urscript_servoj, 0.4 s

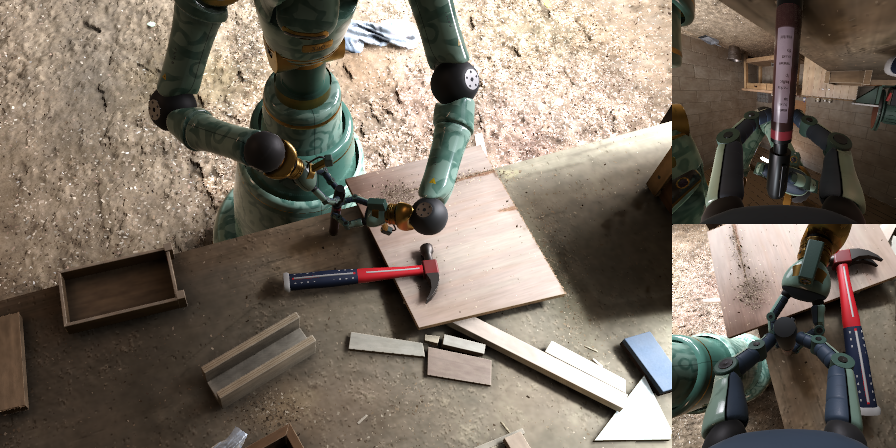R joints 13 27 -19 120 60 -81 51, 343 -52 138, 18 68 -71, 97 -25 0, 14, tips 0 -11 96, 0 14 96. L joints 49 14 -64 54 -62 83 -16, 349 -46 80, -54 -77 -34, 82 -57 0, 11, tips 0 10 96, 0 -12 96. Torso joints 349. Camera 1051 -358 1272, -48 21 -85, 33 94 5
servoj([0.2309, 0.4717, -0.3362, 2.1002, 1.0514, -1.4101, 0.8969]) # right
rq_move(211) # right
set_thumb([0.000, -0.011, 0.096]) # right
set_index([0.000, 0.014, 0.096]) # right
servoj([0.8598, 0.2421, -1.1155, 0.9419, -1.0760, 1.4515, -0.2734]) # left
rq_move(220) # left
set_thumb([0.000, 0.010, 0.096]) # left
set_index([0.000, -0.012, 0.096]) # left
set_torso([0.349])

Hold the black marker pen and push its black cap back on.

servoj([0.2621, 0.4753, -0.3283, 2.1395, 1.0668, -1.4520, 0.9475]) # right
rq_move(183) # right
set_thumb([0.000, -0.017, 0.096]) # right
set_index([0.000, 0.017, 0.096]) # right
servoj([0.8590, 0.2413, -1.1165, 0.9413, -1.0779, 1.4496, -0.2748]) # left
rq_move(254) # left
set_thumb([0.000, -0.009, 0.085]) # left
set_index([0.000, 0.015, 0.078]) # left
